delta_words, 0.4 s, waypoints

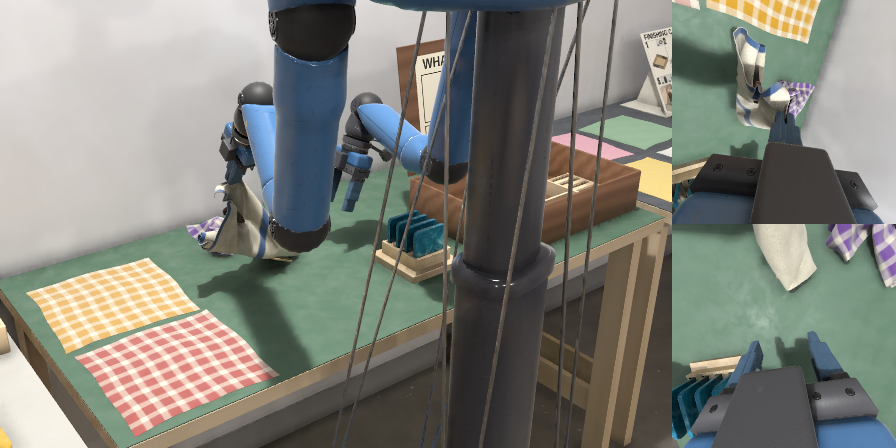R -2 759 1755, -30 93 -22, -59 0 81, 66. L -220 633 1599, -31 85 43, -50 -53 68, 2. Base. Camera 1678, 0 42 91, 100 1 0

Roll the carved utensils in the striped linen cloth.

R right 0 L right 10 up 9 away 6 tipaway 1 tipleft 1 open 1 B500500500
